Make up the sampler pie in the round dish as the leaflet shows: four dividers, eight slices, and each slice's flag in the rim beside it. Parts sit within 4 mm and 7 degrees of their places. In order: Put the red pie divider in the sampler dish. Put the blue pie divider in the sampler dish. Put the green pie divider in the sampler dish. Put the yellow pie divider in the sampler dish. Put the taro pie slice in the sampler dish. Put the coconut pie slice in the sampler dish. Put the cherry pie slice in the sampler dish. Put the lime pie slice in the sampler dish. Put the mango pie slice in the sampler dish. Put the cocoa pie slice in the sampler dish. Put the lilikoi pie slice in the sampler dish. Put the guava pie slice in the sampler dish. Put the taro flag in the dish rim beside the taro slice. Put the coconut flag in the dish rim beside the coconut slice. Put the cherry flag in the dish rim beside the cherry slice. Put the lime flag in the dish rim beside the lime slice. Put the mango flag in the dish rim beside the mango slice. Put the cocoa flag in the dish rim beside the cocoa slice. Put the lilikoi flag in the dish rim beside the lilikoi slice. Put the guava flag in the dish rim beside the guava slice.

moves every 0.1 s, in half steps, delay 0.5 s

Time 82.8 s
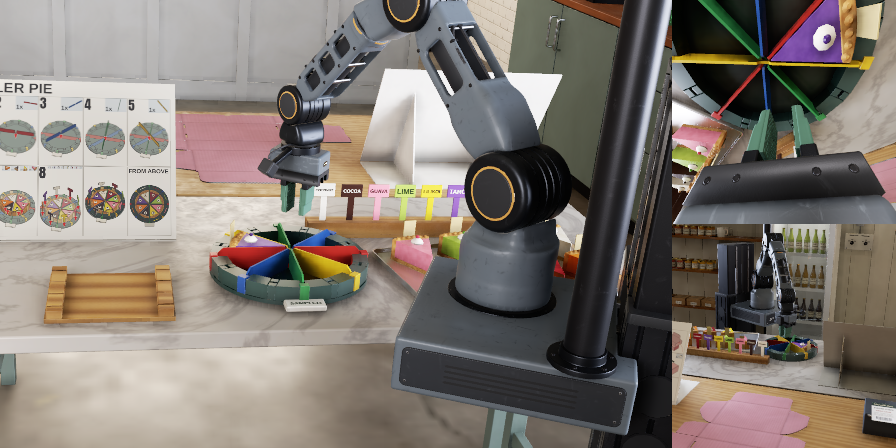C521 R492655672499600500406499535022e536549625

R624500541499524497500
R621500542500522500500
R624500541500524500500
R624500541501524498500
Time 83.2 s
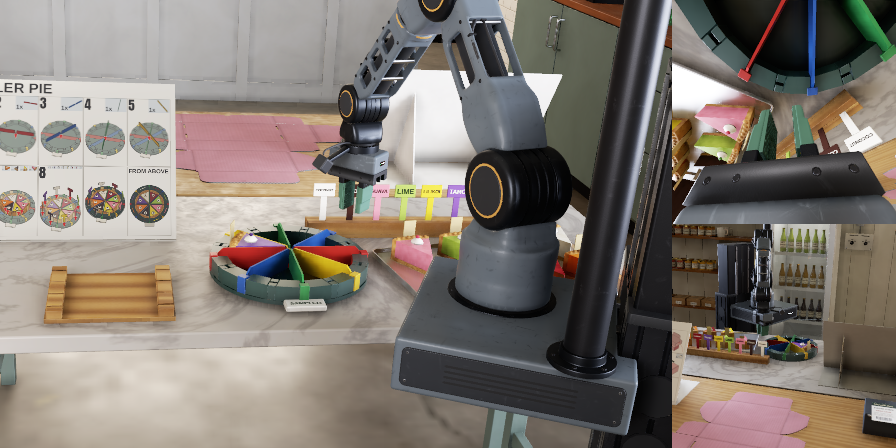C521 R521655681499600500415499552022e548546628

R621500542499522497500
R621500542499522497500
R624502541501524498500
R622502540500524500500
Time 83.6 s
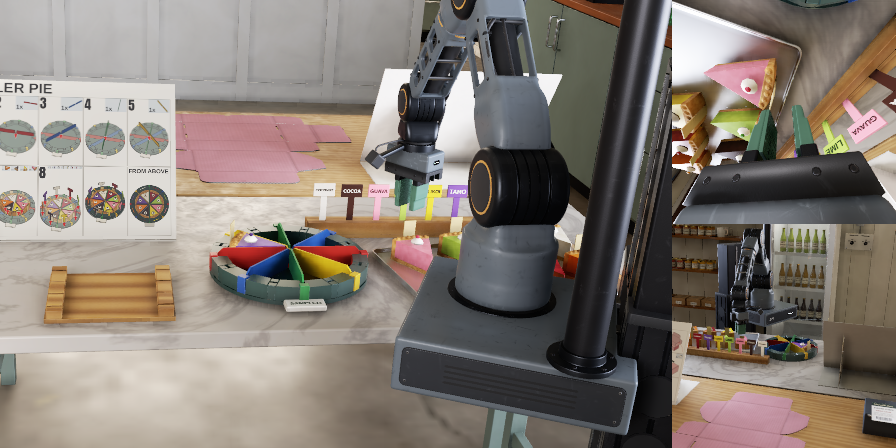C521 R547655690499600500425499566022e560546632

R622500540500524500500
R619500541501522498500
R605500536501520498500
R587502529501516498500
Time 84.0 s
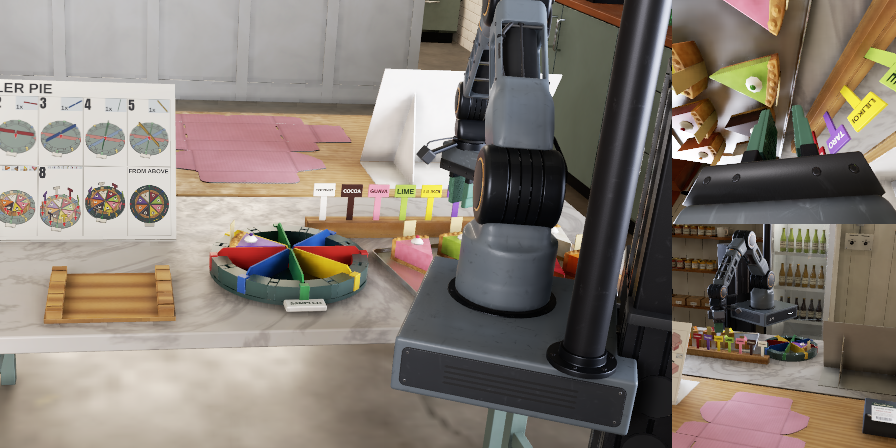C521 R570655698500600499435500576022e572549636

R556506520501512498500
R529508510
R509506504
hold
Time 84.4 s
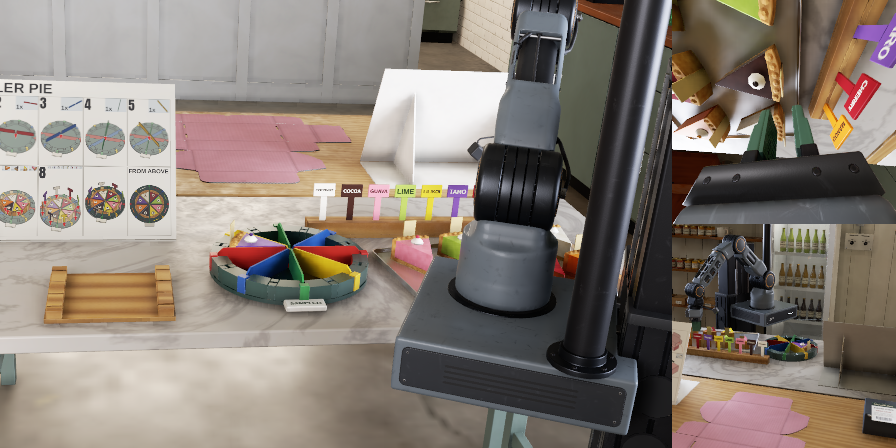C521 R599655707499600500452500588022e584555641

hold
R499500502
hold
hold
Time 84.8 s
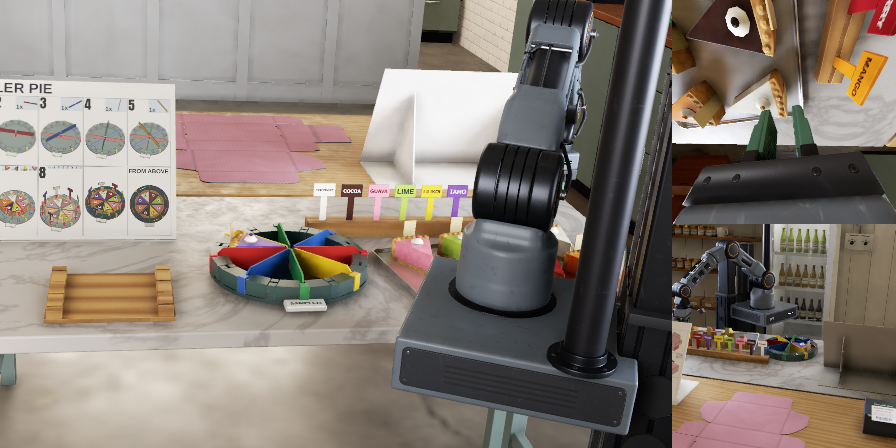C521 R612656712500600500460500591022e590561644

hold
R499510502
R499520502
R499528502
R499530502500500500492
R498528499
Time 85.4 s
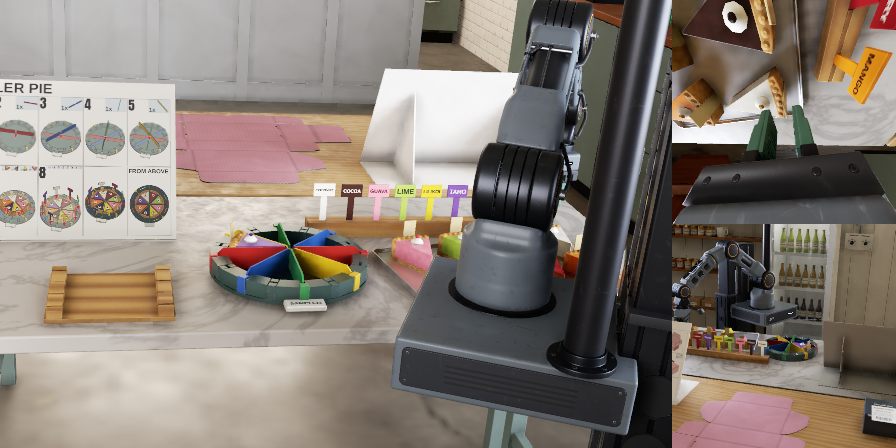C521 R613656712500600500459500591022e591561644

R500522500500500500478
hold
R500504500
hold
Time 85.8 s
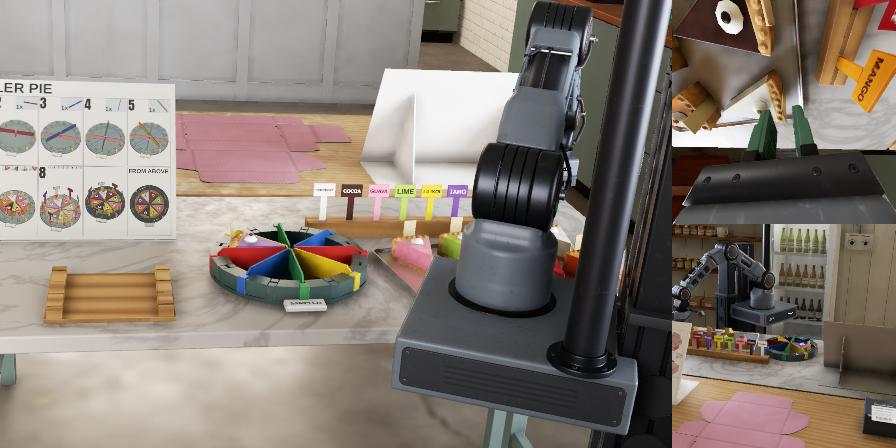C521 R613660712500600500459500591022e591563646

R498498499
R500486500
R500466500
R500434500
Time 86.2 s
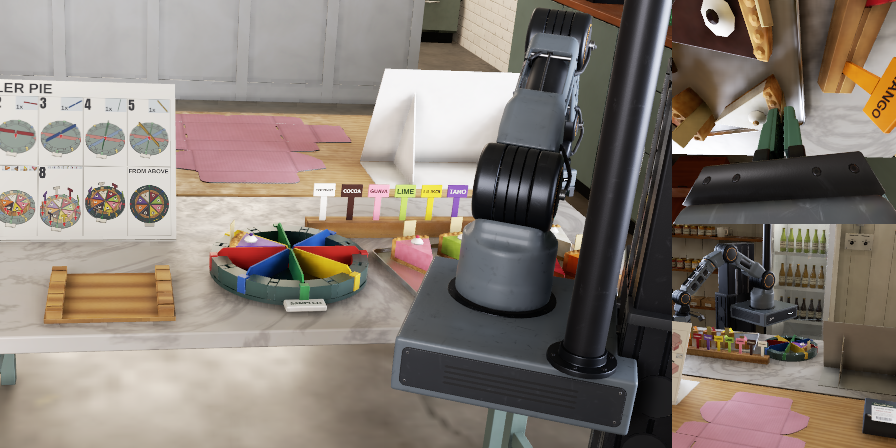C521 R612664712500600500459500591002e591566647

R494408498
R473410494
R447432489500498500500
R418464482500496500500
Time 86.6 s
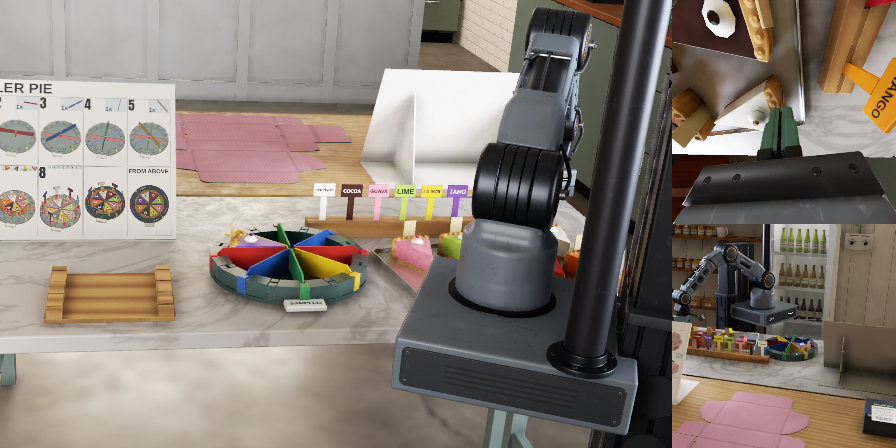C521 R612663712500600500459500591001e591565647

R391486476500494500500
R377496471498494499500
R373498471498496499500
R371500470500496500500
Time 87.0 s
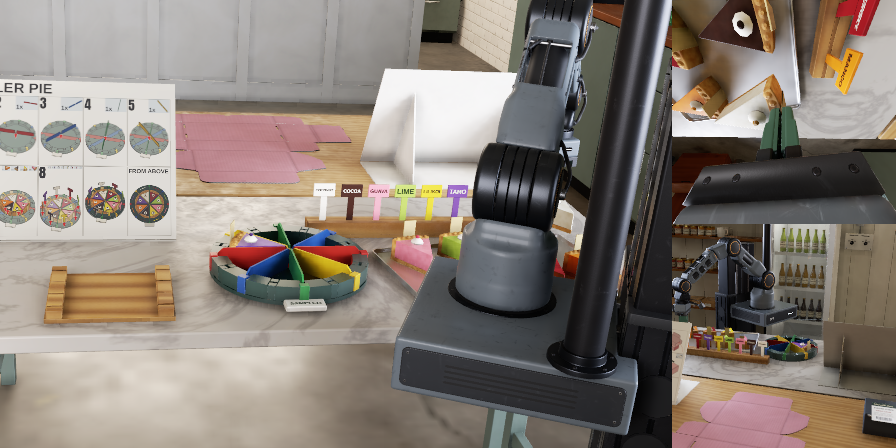C521 R610647712500600501459499591001e588557641

R371500470499494502500
R373500471499494502500
R370500471499494502500
R370500469500494500500
